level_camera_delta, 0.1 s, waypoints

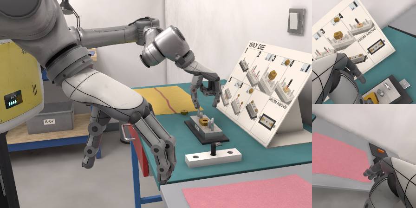R -52 225 423, 0 100 0, 96 0 -28, 104, tips 9 -10 133, 25 112 135, 7 113 135, -11 113 131. L 149 319 974, 0 100 0, -98 0 -20, 24, tips 14 -23 134, 16 -79 136, 7 -47 80, -11 -43 72. Base. Camera 1278, -1 31 95, 100 4 0

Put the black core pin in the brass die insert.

R501500499500500500500 L501496427500500500501t500500500i500500500m500500500r500500499 B499501500
